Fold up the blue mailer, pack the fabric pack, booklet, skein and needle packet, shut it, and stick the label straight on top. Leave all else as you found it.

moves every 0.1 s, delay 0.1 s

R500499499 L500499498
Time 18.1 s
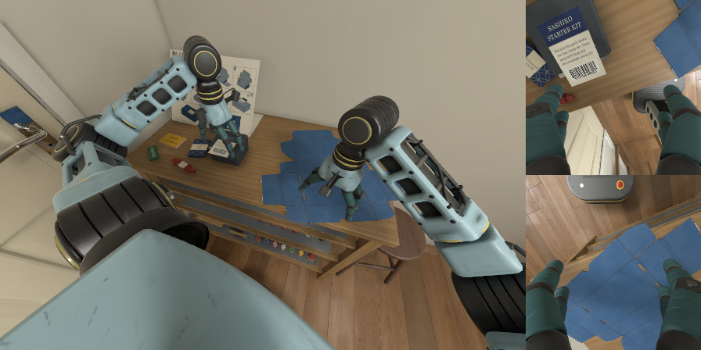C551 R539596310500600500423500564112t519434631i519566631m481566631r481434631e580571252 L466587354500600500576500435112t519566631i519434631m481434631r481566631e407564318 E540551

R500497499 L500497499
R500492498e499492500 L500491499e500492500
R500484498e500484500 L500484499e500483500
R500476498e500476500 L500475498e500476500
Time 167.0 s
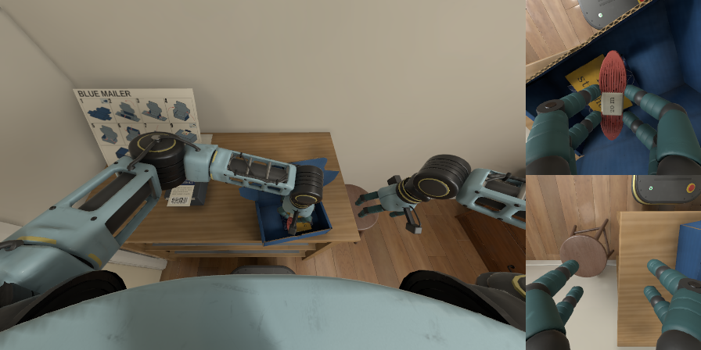C558 R584627299500600509400501500079t519452631i519547631m481547631r481453631e624544235 L523640300503600508406500533023t519519631i519479631m481479631r481518631e446570302 E500558

L499519499
L499511499
hold
hold
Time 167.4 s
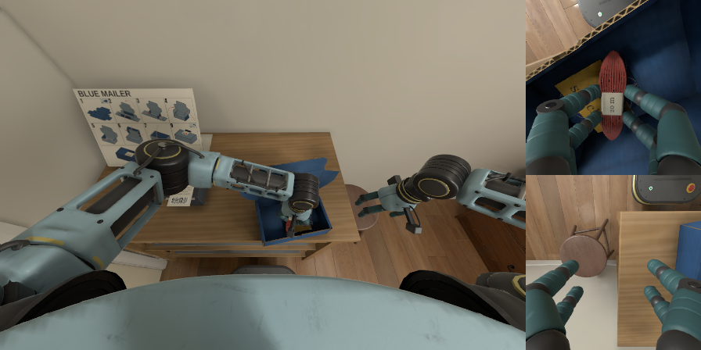C558 R584627299500600509400500500079t519452631i519547631m481547631r481453631e624544235 L523646300503600508405500533023t519519631i519479631m481479631r481518631e447574300 E500558

hold
L499500499
hold
L498500499
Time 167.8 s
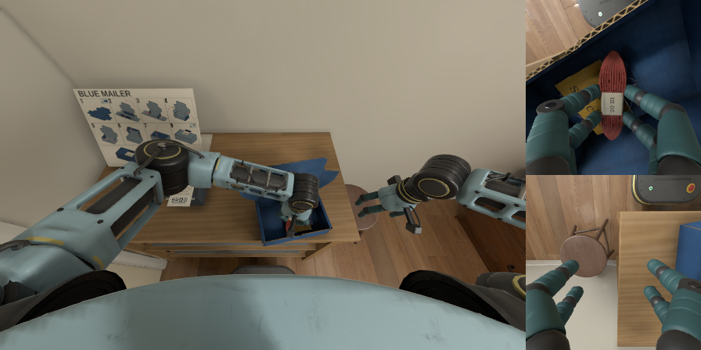C558 R584627299500600509400500500079t519452631i519547631m481547631r481453631e624544235 L523646300503600508405500533023t519519631i519479631m481479631r481518631e447574300 E500558

hold
L498500499
hold
hold
Lt500495499i500509498m500508498r500492498
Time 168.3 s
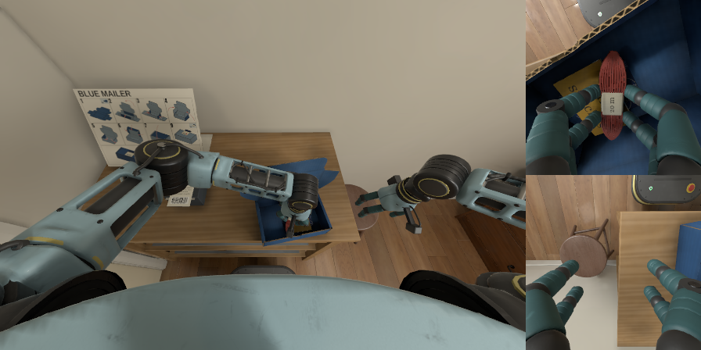C558 R584627299500600509400500500079t519452631i519547631m481547631r481453631e624544235 L522646300503600508405500533023t519519631i519479631m481479631r481519631e446574300 E500558

Lt500501500i500501500m500499500r500499500
Lt500502500i500498500m500498500r500502500
Lt500504500i500496500m500496500r500504500
Lt500507500i500493500m500494500r500508500
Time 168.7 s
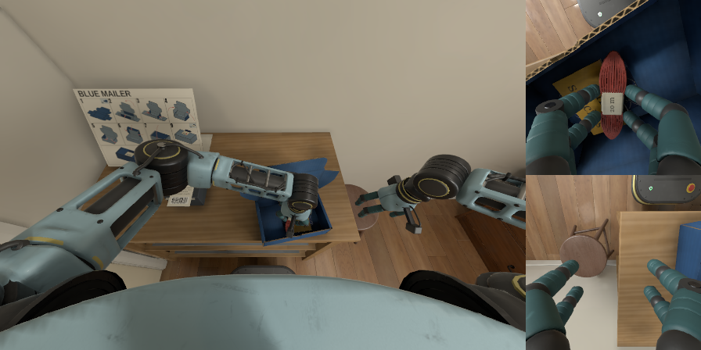C558 R584627299500600509400500500079t519452631i519547631m481547631r481453631e624544235 L522646300503600508405500533029t519522631i519477631m481476631r481521631e446574300 E500558

Lt500507500
Lt500504500i500494500m500498500
Li500497500
L499492499i500499500
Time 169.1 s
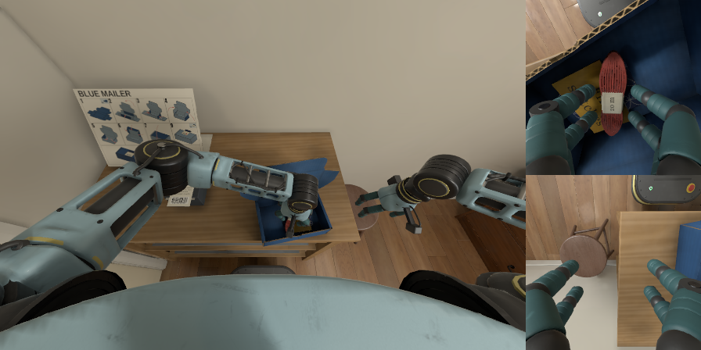C558 R584627299500600509400500500079t519452631i519547631m481547631r481453631e624544235 L522646300503600508405500533041t519528631i519471631m481472631r481528631e446574300 E500558

L499479499i500501500e500489504
L499467499e499483506
L499462499
L487465493t500504500i500497500m500496500r500504500
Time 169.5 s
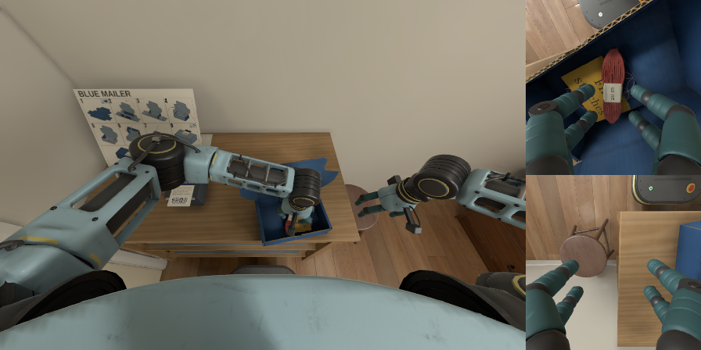C558 R584628299500600509400500500079t519452631i519547631m481547631r481453631e624544235 L522639299503600508405501533040t519528631i519471631m481472631r481528631e446571302 E500558

L465473482500499501500
L444482476500498501500t500507500i500494500m500493500r500507500
L433488478499497500500i500495500
L428493486499497500500
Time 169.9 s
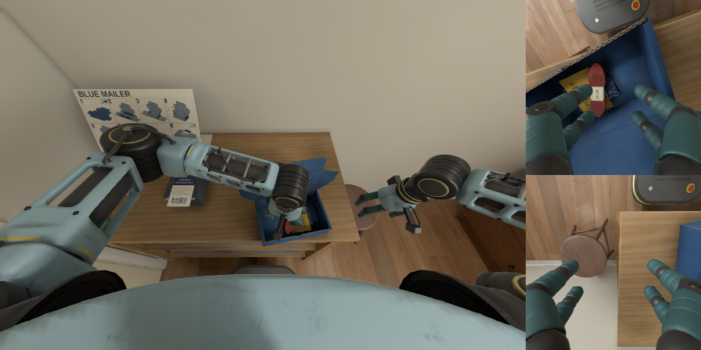C558 R584628299500600509400500500079t519452631i519547631m481547631r481453631e624544235 L507629293504600509405501531051t519534631i519466631m481466631r481534631e430566303 E500558

L426496495499496501500e429488485
L426498503499495501500e428487476
L427498509498493501500e428485468
L428499514498492501500e431485460
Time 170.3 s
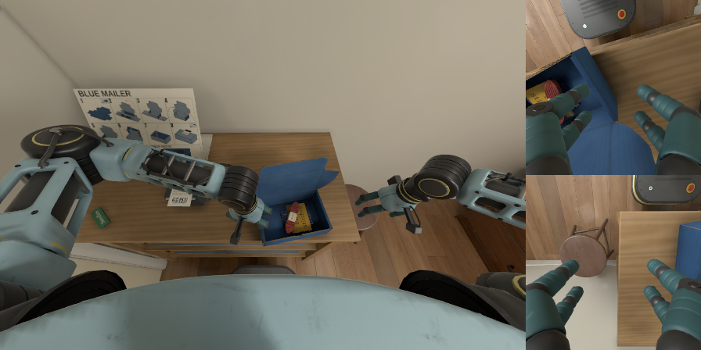C558 R584627299500600509400500500079t519452631i519547631m481547631r481453631e624544235 L482628294504600508403502525054t519535631i519465631m481465631r481535631e404562296 E500558

L428500517499490501500
L429500518499489501500
L429499518499488500500
L428499517498487500500
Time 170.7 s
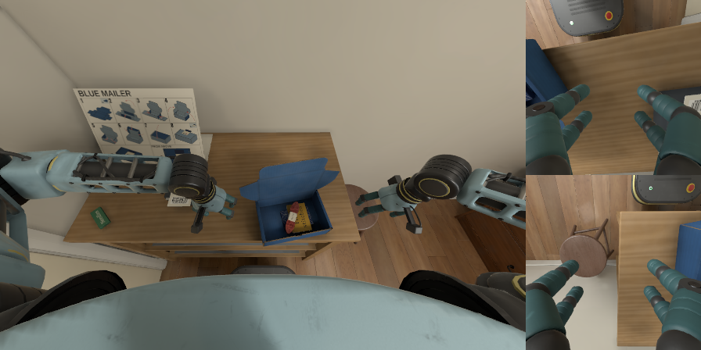C558 R584627299500600509400500500079t519452631i519547631m481547631r481453631e625544235 L457627301503600507401502513054t519535631i519465631m481465631r481535631e383557278 E500558

L427499516498485500500
L426498513498484501500
L426498511499484501500
L426498507499484501500
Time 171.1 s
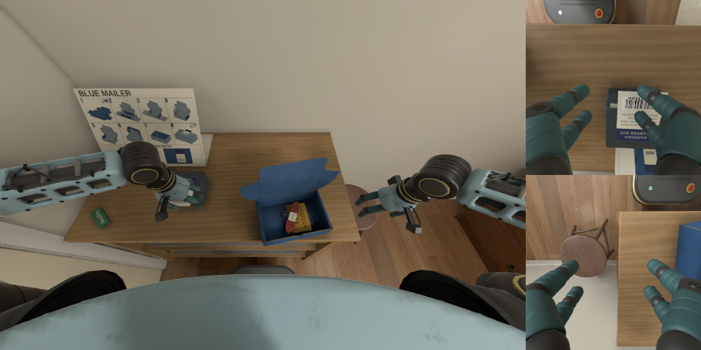C558 R584627299500600509400500500079t519452631i519547631m481547631r481453631e625544235 L432627306503600505400503495054t519535631i519465631m481465631r481535631e372553257 E500558

L426499505499484501500
L426499502499483500500
L426499499498483500500
L426500497498483501500
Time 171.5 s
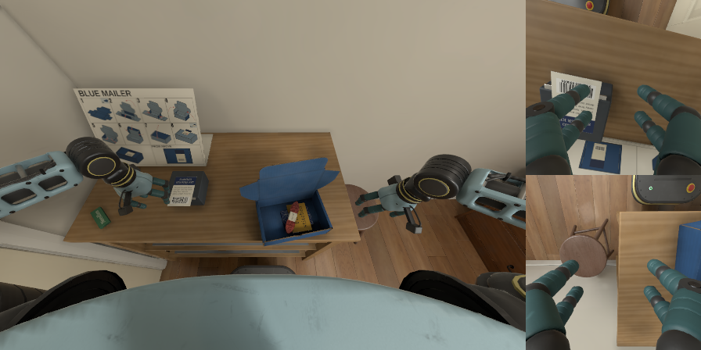C558 R584627299500600509400500500079t519452631i519547631m481547631r481453631e625544235 L409626308503600505403504477054t519535631i519465631m481465631r481535631e370551244 E500558

L426500495499483501500
Re501500500 L426502493499482501500e501500477
L427503491499482501500
L429505490498482501500
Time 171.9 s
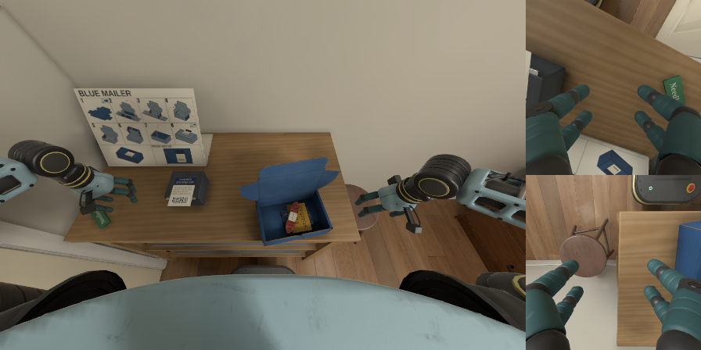C558 R584627299500600509400500500079t519452631i519547631m481547631r481453631e625544235 L383627306502600503410503457054t519535631i519465631m481465631r481535631e369549233 E500558

L430507488498482501500
L432512488498479501500
L435520488498475502500
L449520490499477502500
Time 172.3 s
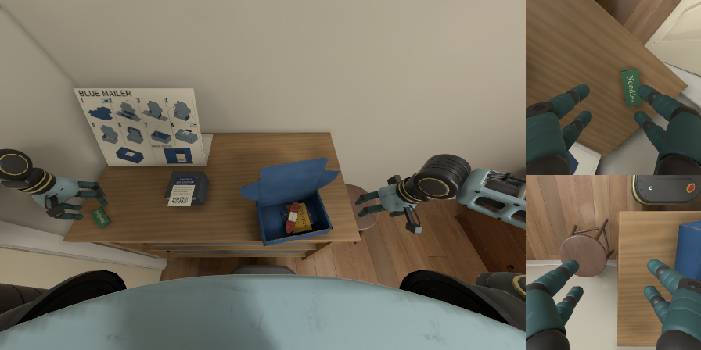C558 R584627299500600509400501500079t519452631i519547631m481547631r481453631e625544236 L358630303502600501422502437054t519535631i519465631m481465631r481535631e370550231 E500558

L471513494499485502500
L489505496
hold
hold
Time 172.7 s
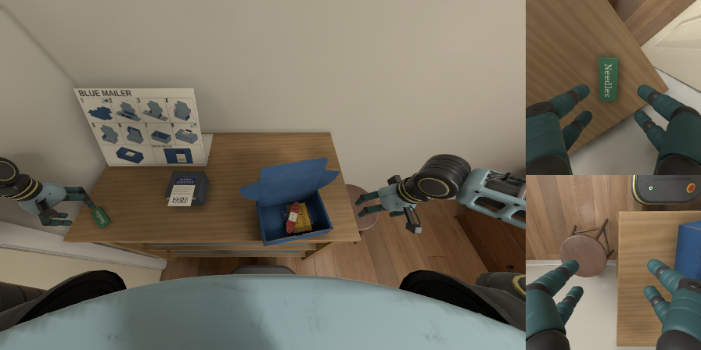C558 R584627299501600509400501500079t519452631i519547631m481547631r481453631e625544235 L348635301501600500435500424054t519535631i519465631m481465631r481535631e370550234 E500558

hold
hold
L501500500
L502499500
L502499500
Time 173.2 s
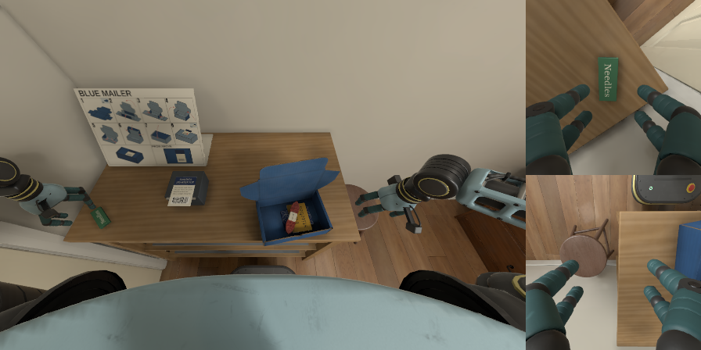C558 R584627299501600509400501500079t519452631i519547631m481547631r481453631e625544236 L348635301500600500434500424054t519535631i519465631m481465631r481535631e370550234 E500558

hold
hold
hold
L502516500501501500500
L504531501501502500500
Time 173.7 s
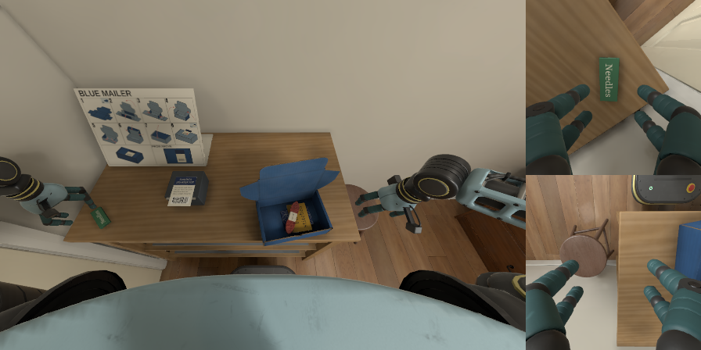C558 R584627299501600509400501500079t519452631i519547631m481547631r481453631e625544236 L348635301500600500434500425054t519535631i519465631m481465631r481535631e370550234 E500558

L504539501500503500500
L503536500
L502531500
L502525499
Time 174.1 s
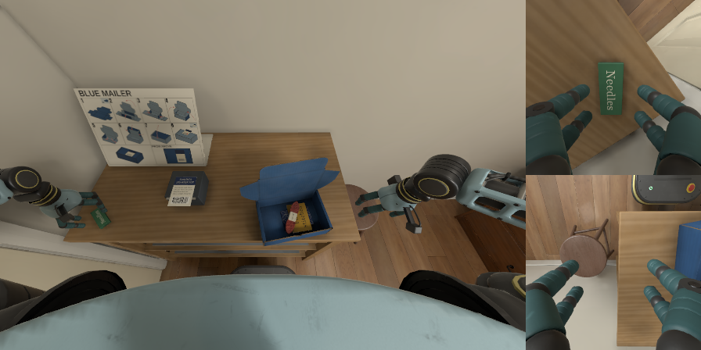C558 R584627299501600509400501500079t519452631i519547631m481547631r481453631e625544235 L349648302501600499432500426054t519535631i519465631m481465631r481535631e370552241 E500558

L501515499
L500507498
hold
hold
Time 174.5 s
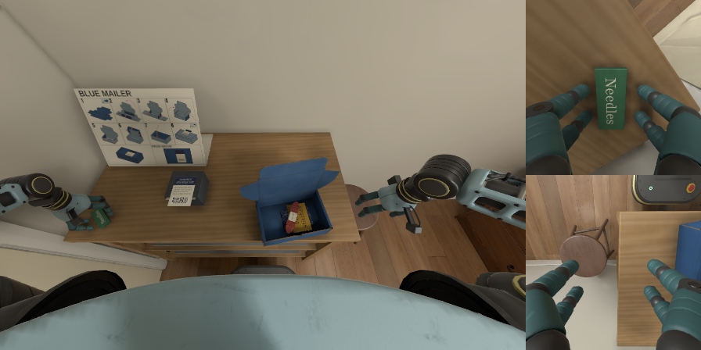C558 R584627299501600509400501500079t519452631i519547631m481547631r481453631e624544236 L349653302500600500432500426054t519535631i519465631m481465631r481535631e369553243 E500558

Lm500499500
Lt500495500i500505500m500505500r500495500
hold
Lt500495500
Lt500495500i500505500m500505500r500495500
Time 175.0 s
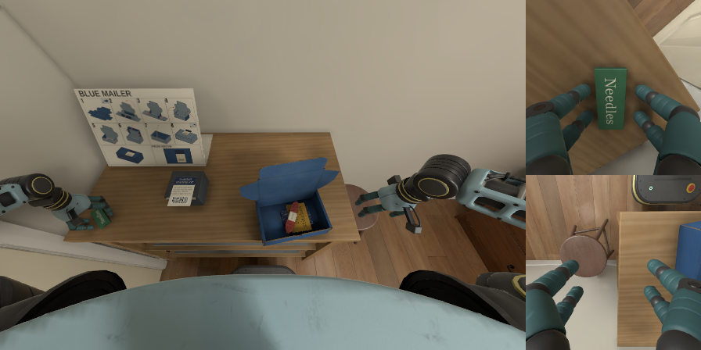C558 R584627299500600509400500500079t519452631i519547631m481547631r481453631e624544236 L349652302500600500432500426047t519531631i519467631m481468631r481533631e369553243 E500558

Lt500495500i500505500m500505500r500495500
Lt500495500i500505500m500505500r500499500
Lt500495500i500505500m500505500r500501500
Lt500495500i500505500m500505500
Lt500495500i500505500m500505500
L500503499t500495500i500505500m500501500
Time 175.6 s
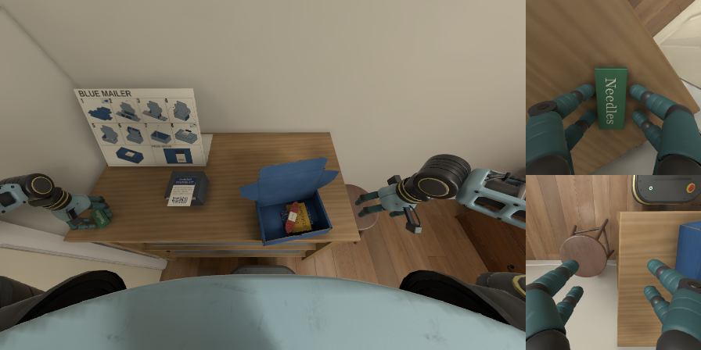C558 R584627299500600509400500500079t519452631i519547631m481547631r481453631e624544236 L349652302500600500432500426038t519525631i519471631m481472631r481532631e369553243 E500558

Lt500495500i500505500m500499500
Lt500495500i500505500m500499500
Lt500495500i500505500
Lt500499500i500502500m500501500r500499500
Lt500496498i500508498m500508498r500492499
Lt500491497i500515496m500514497r500486498
Lt500489496i500518494m500516495r500483496
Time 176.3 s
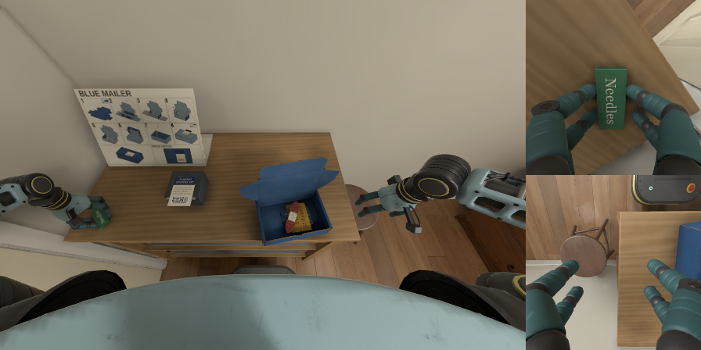C558 R584627299500600509400500500079t519452631i519547631m481547631r481453631e624544236 L349652302501600500432500426032t519521631i519474631m481475631r481529631e369553243 E500558

Lt500489497m500512497r500489497
Lt500490497r500493498
Li500516496
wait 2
L500497499
L500491499
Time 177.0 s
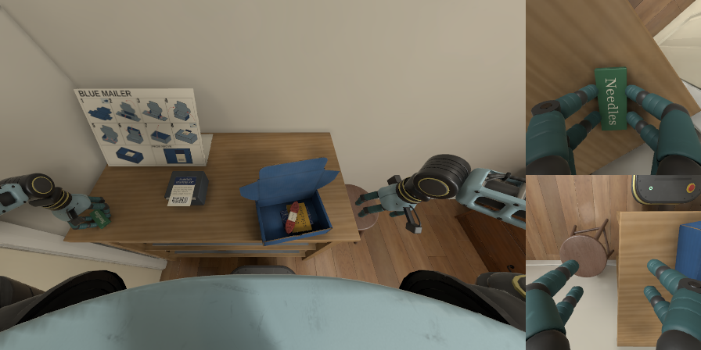C558 R584627299500600509400501500079t519452631i519547631m481547631r481453631e624544236 L349653302500600500432500426029t519521630i519475630m481477630r481524630e369553243 E500558

L500482499
L503473500
L516466509501501500500
L531463519500502500500
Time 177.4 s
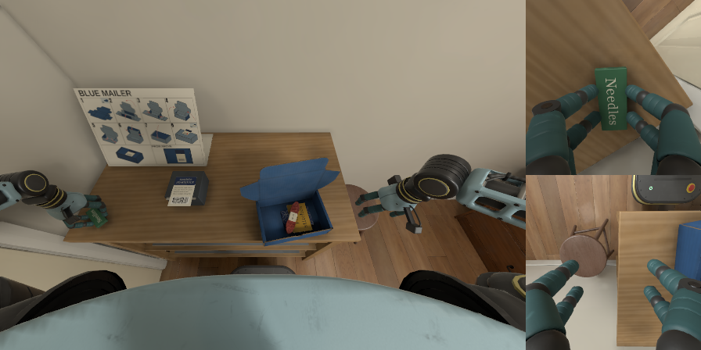C558 R584627299501600509400501500079t519452631i519547631m481547631r481453631e625544235 L350646302500600500432500426029t519521630i519475631m481477630r481524630e370551238 E500558

L545466528500503500500
L553471531500503500500
L558477530500503500500
L560480525500503500500
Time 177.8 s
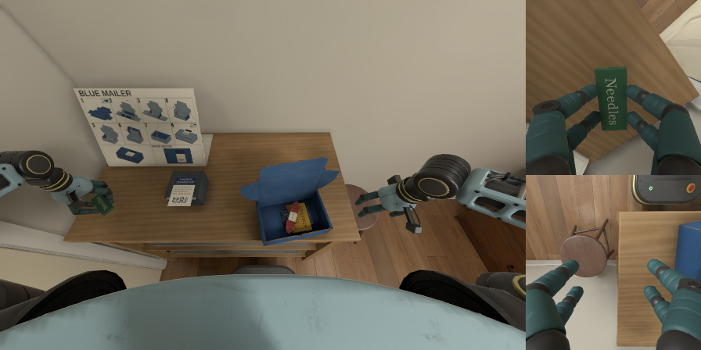C558 R584627299501600509400501500079t519452631i519547631m481547631r481453631e625544236 L365635311500600501430500429029t519521630i519475631m481477630r481524630e370551241 E500558

L561483519501503500500
L563486514501504499500
L565489508501505499500
L566491502501505499500e503500520
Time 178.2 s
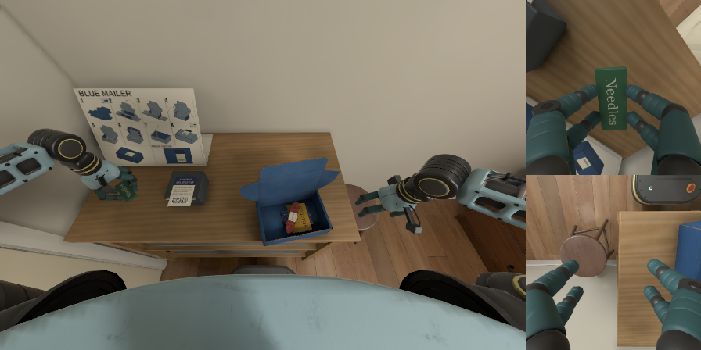C558 R584627299501600509400501500079t519452631i519547631m481547631r481453631e625544235 L384630318499600501427500431029t519521630i519475631m481477630r481524630e370551246 E500558

L566493495501505500500e503499520
L566495489501505500500e503499520
L565497484500506499500
L563499480500506499500
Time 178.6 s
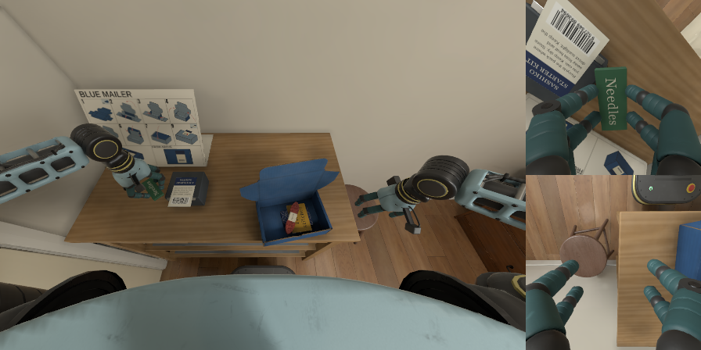C558 R584628299501600509400501500079t519452631i519547631m481547631r481453631e625545236 L408628317499600502423501436029t519521630i519475631m481477630r481524630e371552253 E500558

L563500475500507499500
L565502472501508500500
L564502470501508500500
L562502470501508500500e518505539
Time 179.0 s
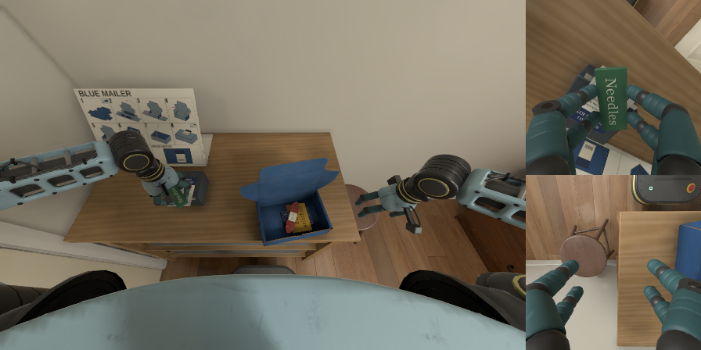C558 R584627299501600509400501500079t519452631i519547631m481547631r481453631e625544235 L434627308498600503417501443029t519521630i519475631m481477630r481524630e375554265 E500558

L561502470501508499500e524505543
L560503471500508499500
L560503472500508499500
L560502474501508500500
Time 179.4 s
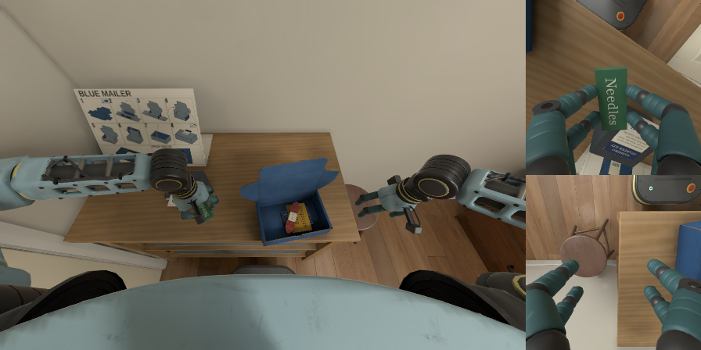C558 R584627299501600509400501500079t519452631i519547631m481547631r481453631e625544235 L455628298498600505412501452029t519521630i519475631m481477630r481524630e385556281 E500558

L561502477501509500500
L563501481501510500500e561511545
L565501485501510500500
L567499490501510500500
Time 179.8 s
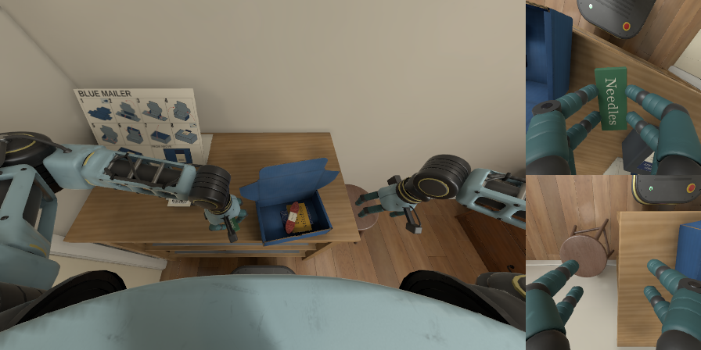C558 R584627299501600509400501500079t519452631i519547631m481547631r481453631e624544235 L477629291498600506408500462029t519521630i519475631m481477630r481524630e407561297 E500558

L566499497501509500500
L565498503501509499500
L563499511501509499500
L562500518501508499500
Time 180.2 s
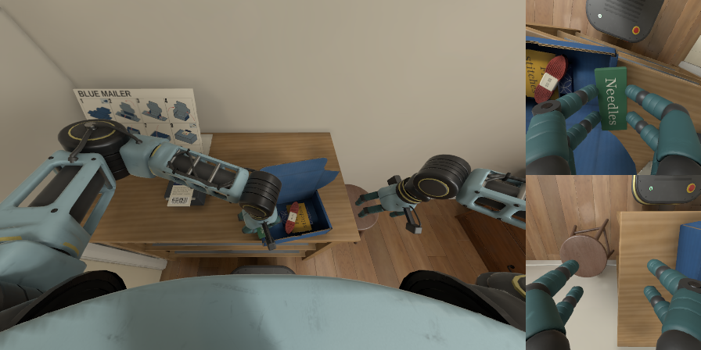C558 R584628299501600509400501500079t519452631i519547631m481547631r481453631e624544235 L500628290497600507404500472029t519521630i519475631m481477630r481524630e431564304 E500558

L558507524501507499500
L552515526501506499500
L534526520e532507495
L515533511e517510495
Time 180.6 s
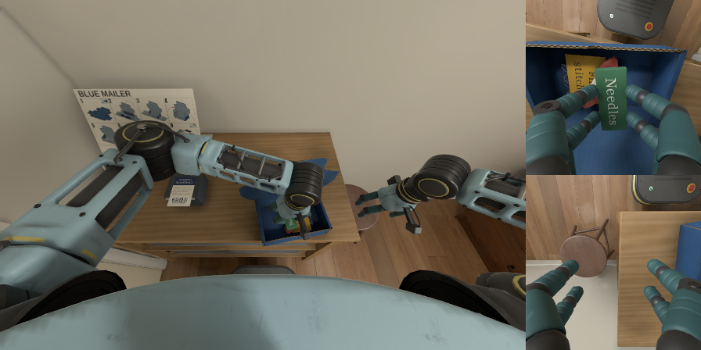C558 R584627299501600509400501500079t519452631i519547631m481547631r481453631e624544235 L519631297497600508402499480029t519521630i519475631m481477630r481524630e445565303 E500558

L502532504e506511496
L498525501e501512496
L498515501
hold
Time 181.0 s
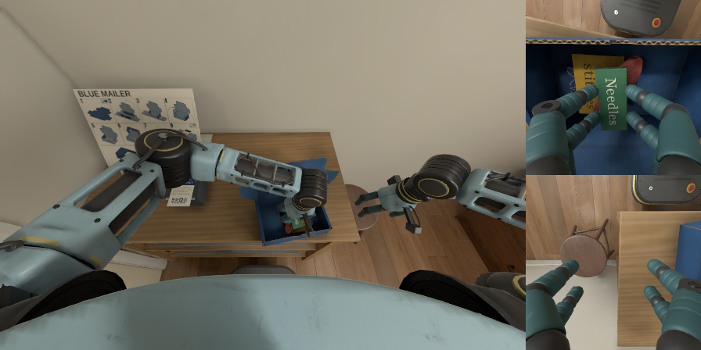C558 R584627299501600509400501500079t519452631i519547631m481547631r481453631e624544235 L523642299498600508402500481029t519521630i519475631m481477630r481524630e450570301 E500558

hold
hold
hold
hold
L499500499
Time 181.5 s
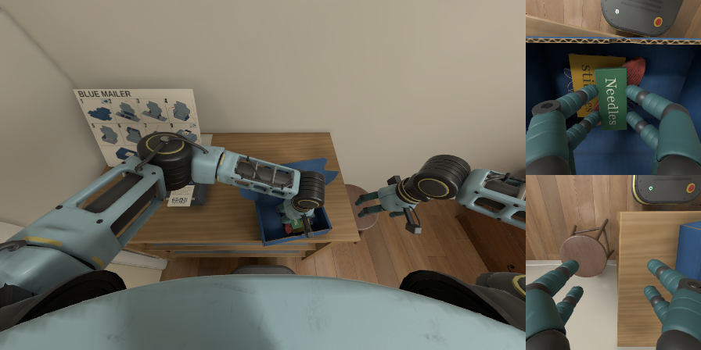C558 R584628299500600509400500500079t519452631i519547631m481547631r481453631e624544235 L523643300499600508402500481029t519521630i519475631m481477630r481524630e449570301 E500558

L498500499
L497500498
hold
hold
hold
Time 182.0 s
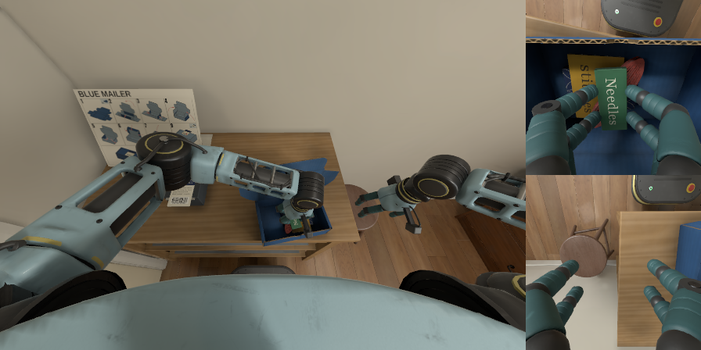C558 R584628299500600509400500500079t519452631i519547631m481547631r481453631e624544235 L522643299499600508402500481029t519521630i519475631m481477630r481524630e449570301 E500558

hold
Lt500495499i500508498m500505499r500496499
Lt500499500i500499500m500499500r500501500
Lt500502500i500498500m500498500r500502500
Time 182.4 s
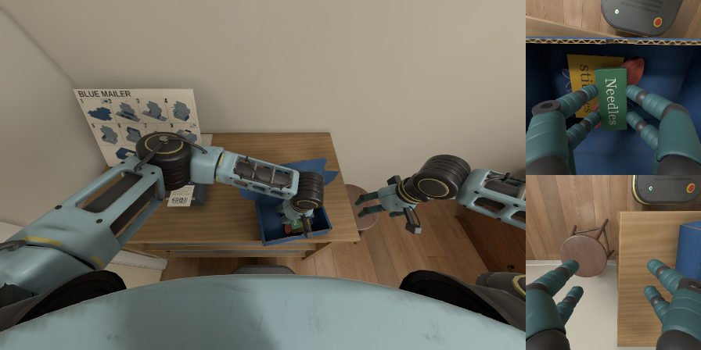C558 R584628299500600509400500500079t519452631i519547631m481547631r481453631e624544235 L522643299499600508402500481030t519521631i519475631m481477630r481524630e449570301 E500558

Lt500504500i500496500m500496500r500504500
Lt500509500i500494500m500494500r500507500
Lt500508500r500505501
Li500498500
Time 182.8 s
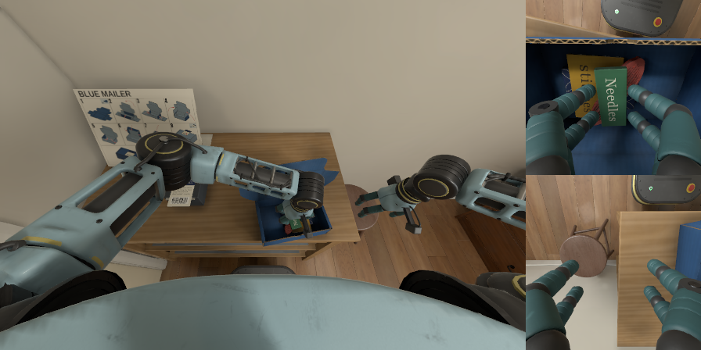C558 R584628299500600509400500500079t519452631i519547631m481547631r481453631e624544235 L522643299499600508402500481041t519528631i519470631m481472630r481529630e449570301 E500558

hold
L499494499
L499484499
L499474499
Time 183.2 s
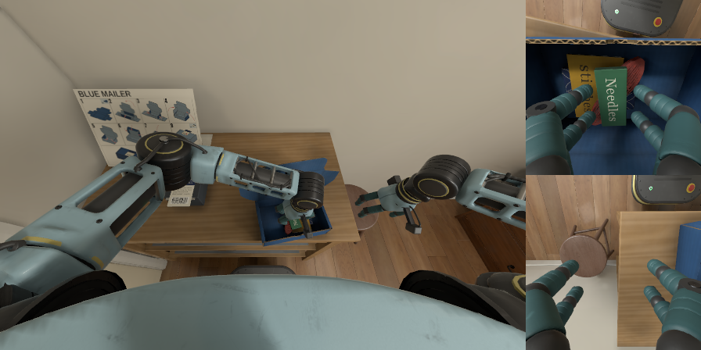C558 R584628299500600509400500500079t519452631i519547631m481547631r481453631e624544235 L522643299499600508402500481046t519531631i519469631m481470630r481531631e449570301 E500558

L499470499
L486469499500501500500
L462469498500503501500
L440475494500504501500
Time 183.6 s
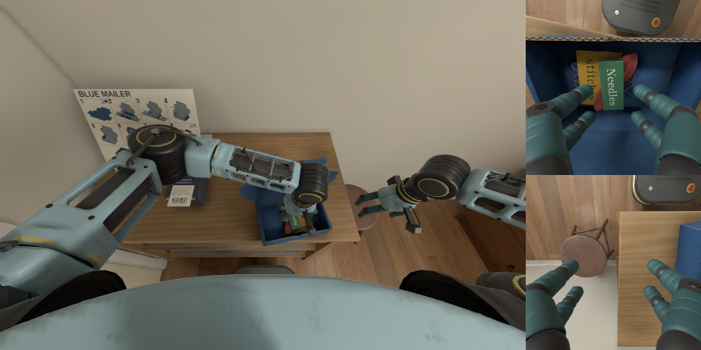C558 R584628299500600509400500500079t519452631i519547631m481547631r481453631e624544235 L520632299499600509402501482046t519531631i519469631m481470630r481531631e443564304 E500558

L428485488500505500500e433485500
L425497483500505501500
L426507481499506501500
L427512484499506502500
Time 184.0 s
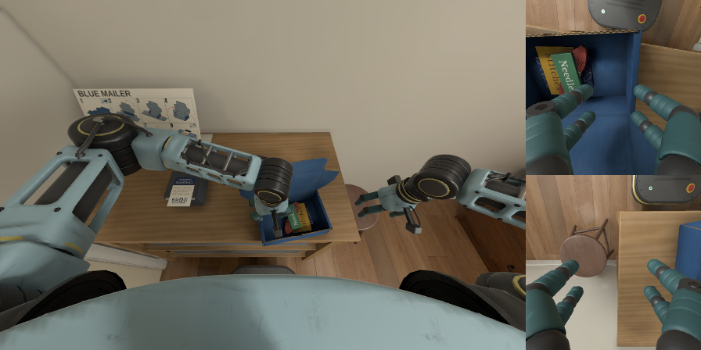C558 R584627298500600509400500500079t519452631i519547631m481547631r481453631e624544235 L496627296500600510401501488046t519531631i519469631m481470630r481531631e419560302 E500558

L426515492499505501500
L426512503499505501500
L426506514499505501500e433484452
L428497522
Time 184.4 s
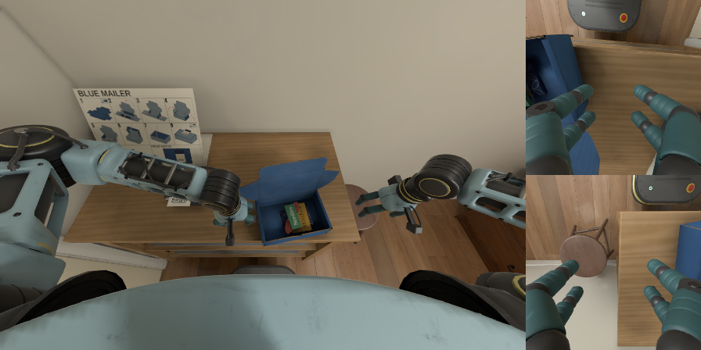C558 R584627299500600509400500500079t519452631i519547631m481547631r481453631e624544235 L471631294501600509400501495046t519531631i519469631m481470630r481531631e393557289 E500558

L429489527500503501500
L430484526500502501500
L429481520500502501500
L428484510
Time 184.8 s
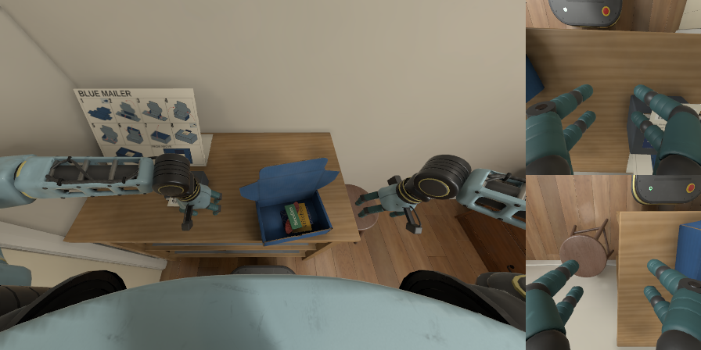C558 R584627299500600509400500500079t519452631i519547631m481547631r481453631e625544235 L446628304501600509400501499046t519531631i519469631m481470630r481531631e376552267 E500558

L426490498500501501500
L426499487
L429508477
L444511476
